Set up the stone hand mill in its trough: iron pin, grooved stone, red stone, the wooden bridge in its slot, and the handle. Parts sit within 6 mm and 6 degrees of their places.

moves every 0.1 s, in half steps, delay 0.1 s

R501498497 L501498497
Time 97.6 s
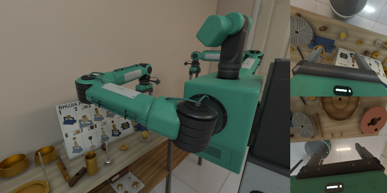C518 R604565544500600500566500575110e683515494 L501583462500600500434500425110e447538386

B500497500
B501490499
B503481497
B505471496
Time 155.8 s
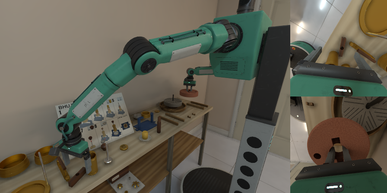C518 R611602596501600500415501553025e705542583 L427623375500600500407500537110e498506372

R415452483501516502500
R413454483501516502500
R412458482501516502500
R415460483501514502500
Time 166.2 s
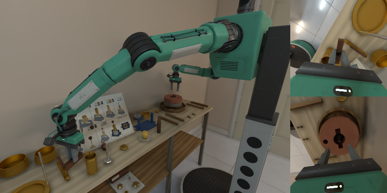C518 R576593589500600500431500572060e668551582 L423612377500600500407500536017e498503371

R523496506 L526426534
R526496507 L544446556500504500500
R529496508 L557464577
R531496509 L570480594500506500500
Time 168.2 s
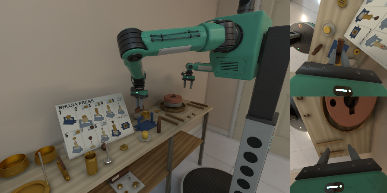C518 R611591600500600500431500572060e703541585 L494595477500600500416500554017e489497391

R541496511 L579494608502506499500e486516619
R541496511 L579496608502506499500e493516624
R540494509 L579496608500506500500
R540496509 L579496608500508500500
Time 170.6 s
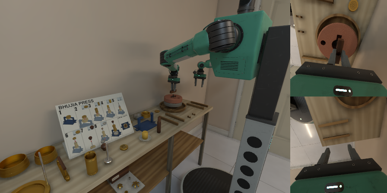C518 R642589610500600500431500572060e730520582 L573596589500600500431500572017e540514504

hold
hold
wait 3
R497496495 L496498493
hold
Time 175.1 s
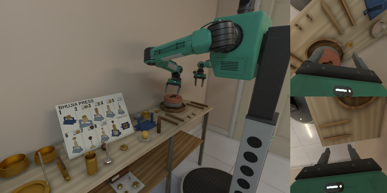C518 R642589609500600500431500572060e730520582 L561593550483599502402483494096e513510485

L456508365511414517500e449518425
L456508363516414519500
L455506366522416520500
L456506365524418521500
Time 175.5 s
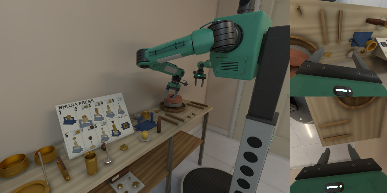C518 R642589609500600500431500572060e730520582 L551595523471596497426476437096e501512468

L456506365527418522500e466530403
L455506366527418522500e471530398
L456508368527420522500e477532393
L456514379523426520500e485530395
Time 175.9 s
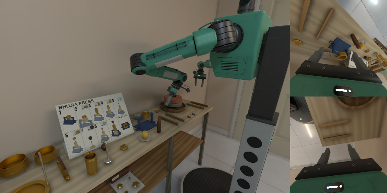C518 R642589609500600500431500572060e730520582 L542596495459591495478485404096e494519447

L457520394522436518500e491522403
L465524421516454514500e496518426
L471526443510470511500e499514445
L480520470504484504500e500506469
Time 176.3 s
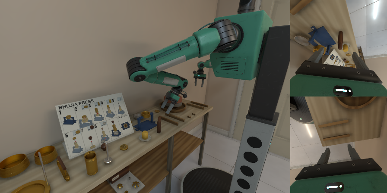C518 R642589609500600500431500572060e730520582 L534601476452587489520498402096e492524427

L488514486e499500485
L496508496
hold
L499500498
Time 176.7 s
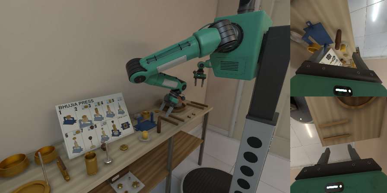C518 R642589609500600500431500572060e730521582 L532604473452587488524500403096e492525422

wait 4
L501500497
L502500499
hold
hold
L501500497
hold
L499500498
L495506498
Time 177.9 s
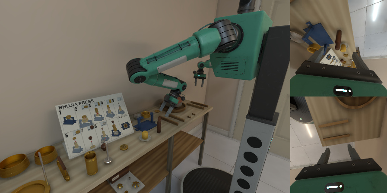C518 R642589609500600500431500572060e730520582 L532604473452587488524500403096e492525422

L490514498
L484528499501500502500
L479536497
L476540497
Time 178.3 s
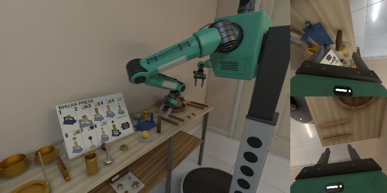C518 R642589609500600500431500572060e730520582 L530607473451587488524500403096e492526422

L479536493e499500494
L484528495
L491516496
L496506497
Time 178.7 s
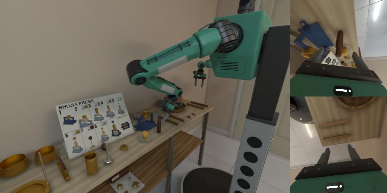C518 R642589609500600500431500572060e730520582 L526615473451586488524500403096e493527420

hold
hold
L501500497
L501500497500500500460
L501500497500500500460
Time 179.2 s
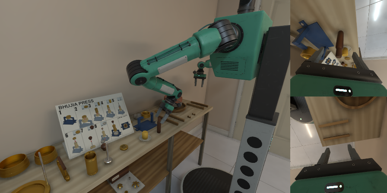C518 R642589609500600500431500572060e730520582 L525616473451586488524500403096e493527420

L501498497500500500460
L501498497500500500460
L499498498502500499460
L499500498502500499467
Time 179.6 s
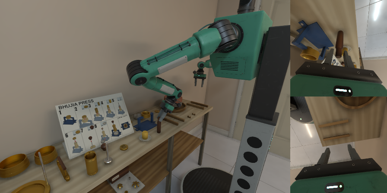C518 R642589609500600500431500572060e730520582 L525616473451586488524500403022e493527420

hold
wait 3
R495496491498500501500 L501492497
R490494485496500504500 L501482497
R481492476493500508500 L500466500501500497500
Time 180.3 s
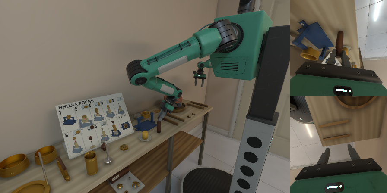C518 R641589609499600499431500572060e730521582 L525615473451587488524500403019e493527419

R472490467488500513500 L502452504504498494500
R460486451484500517500 L504438512508496485500e484458477
R450482440480500522500 L507432519514494475500e484450463
R439478432475500526500 L507434528520492463500e485446445
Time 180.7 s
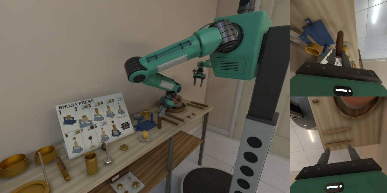C518 R636587603491599491431500572060e730522582 L526606474456589490525502403019e491522416

R431474425472500530500 L510442533524492454500e491448433
R430474419472500532500 L515452539527490448500
R429472417472500532500 L520458544532488444500
R428472420469500531500 L523464546532488444500
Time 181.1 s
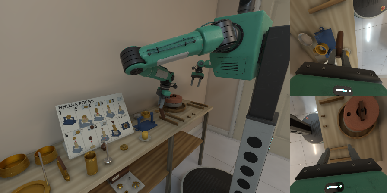C518 R622582587472592473431500572060e728527580 L528594481486599504533508406019e489511403

R428470420469500531500 L527470549532488444500
R429472422472500532500 L532476551533488441500
R432472423472500532500 L537480551533488441500
R431470421469500531500 L545482553533488441500
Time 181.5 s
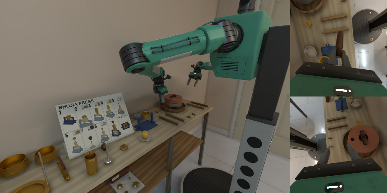C518 R607577571453575454430500572060e725536577 L533587492525593527545513412019e491509392

R431468421471500531500 L551486557533488441500e509532500
R433472426474502529500 L557488559531488442500
R438478431477502525500 L560490561532488444500
R446484438480500522500 L566492563530488444500
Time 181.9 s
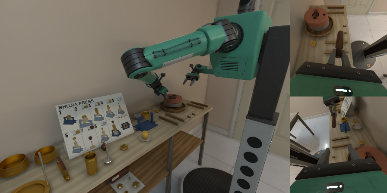C518 R592571555439553441431500572060e718549571 L543584504556567549558511419019e493515391

R454488445483500520500 L567492562529488447500
R464492460488500513500 L562490556526490453500
R474496471493500508500 L552492545521490462500
R484500481 L537494528514494475500
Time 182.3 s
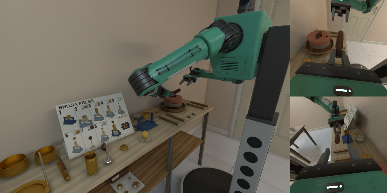C518 R582568543433536435430500572060e711559565 L555582517570532564567503426019e500535394

R492502488 L524496517509496487500
R497500495 L513496507504498494500
hold
hold
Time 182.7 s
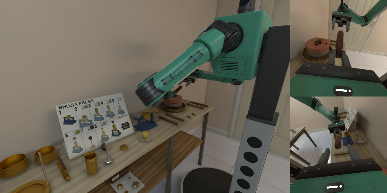C518 R580569541433534435430500572060e709561564 L561581521571518569570500428019e506545395

L502498499
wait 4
R504500500
hold
hold
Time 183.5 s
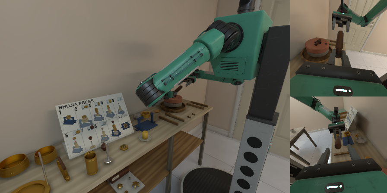C518 R580569541433535435430500572060e709561564 L561581521571518568570500428019e506545395

hold
R495504491
R489510483498500501500
R479516472
R469520464
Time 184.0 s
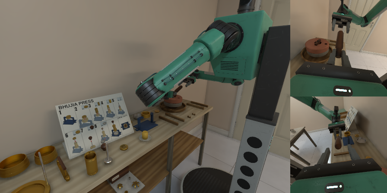C518 R579570540433534434430500572060e708562563 L561581521571518568570500428019e506545395

R463520458501500502500
R462518461
R471512470e471514497
R483508480
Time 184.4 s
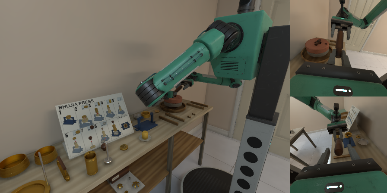C518 R572574532432533434430500572060e701567559 L561581521571518568570500428019e506545395

hold
R501500497
R502498499
hold
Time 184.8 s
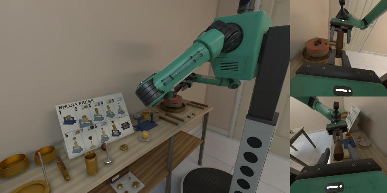C518 R569576529432533434430500572060e699568559 L561581521571518568570500428019e506545395

R502498499500500500460
R502498499500500500460
R502498499500500500460
R502498499500500500468
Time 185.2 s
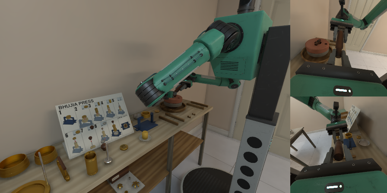C518 R569576529432534434430500572027e699568560 L561581521571518568570500428019e506545395

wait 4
L502498499500500500540
L502498499500500500540
L502500499500500500540
L502500499502500499526
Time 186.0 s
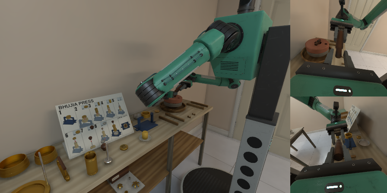C518 R569576530432534434430500572027e699568560 L561581521571518568570500428044e506545395

hold
hold
hold
hold
R505498502 L499496494
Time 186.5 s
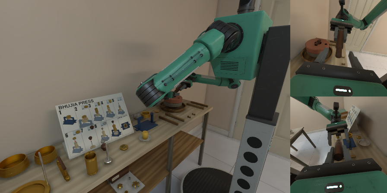C518 R569576530432534434430500572027e699568560 L561581521571517569570500428070e506545395

R510496506 L492494488
R515494517504500496500 L477492476
R522494529511498490500 L460490460
R524496544519496484500 L453488452
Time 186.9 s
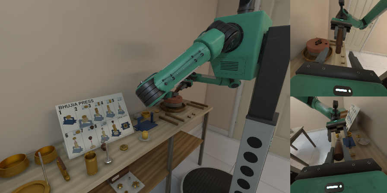C518 R571575532433536435430500572027e700567561 L557580518571517569570500428070e506544393

R525502554529496477500 L453486452
R524508564537494468500 L463488463
R521514568543492460500 L478492478e503492480
R518516571547490456500 L491496491e505504493
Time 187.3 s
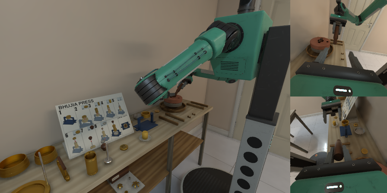C518 R576576544445562444428498569027e700558572 L548578509571517569570500428070e506538384

R518516576550490457500 Le504504498
R517514579552492456500 L501498497
R518512576552492456500
R517512570548492458500
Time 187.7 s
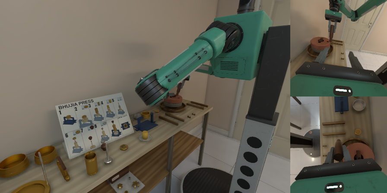C518 R579580561472591470423497563027e688548584 L547578509571517569570500428070e507538382

R515516562540494464500
R514520549532494470500
R511522535523496479500
R508520521516498487500
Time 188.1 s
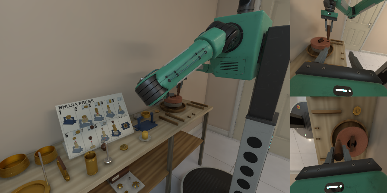C518 R582584573496600495420500559027e676542589 L547578508571517569570500428070e507538382

R505514506506498495500
R503508501
R502504499
R502502499
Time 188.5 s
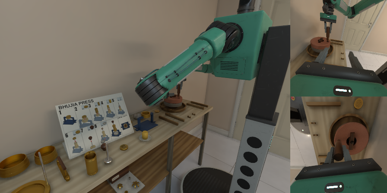C518 R582587575500600500419500559027e674542589 L547578508571517569570500428070e507538382

hold
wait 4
L503498501
hold
hold
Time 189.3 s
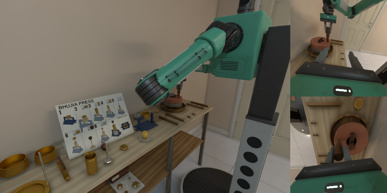C518 R582587575500600500419500559027e674542589 L547578509571517569570500428070e507538382

hold
R504502503
R507506505
R511512508501500502500
R511516508
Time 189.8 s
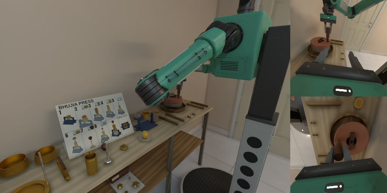C518 R583588575500600500419500559027e674542589 L547578509571517569570500428070e507538382

R507518505
R503522501
R502528499
R502532499
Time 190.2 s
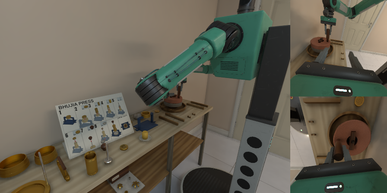C518 R584592577499600500419500559027e676543589 L547578509571517569570500428070e507538382

R502526499
R502518499
hold
R502502499
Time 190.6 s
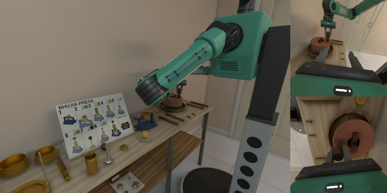C518 R584598577499600500419500559027e677545587 L547578509571517569570500428070e507538382

hold
hold
R502500499500500500523
hold
hold
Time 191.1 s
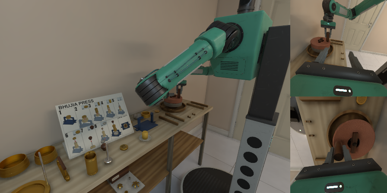C518 R584598577499600500419500559037e677545587 L547578509571517569570500428070e507538382

hold
L504498498
hold
hold
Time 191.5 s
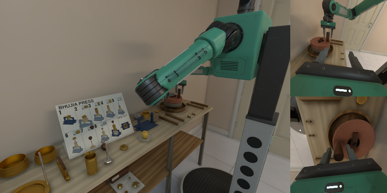C518 R584598577499600500419500559050e677545587 L548578509571517569570500428070e507538382

hold
R502488499
R502474499
R502450499
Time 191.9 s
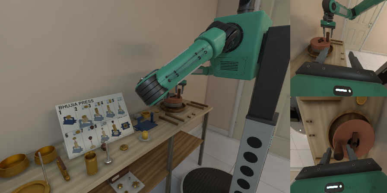C518 R583597577499600500419500559050e677545587 L548578509571517569570500428070e507538382

R504430498
R506412495
R511406490
R515410486e497466521
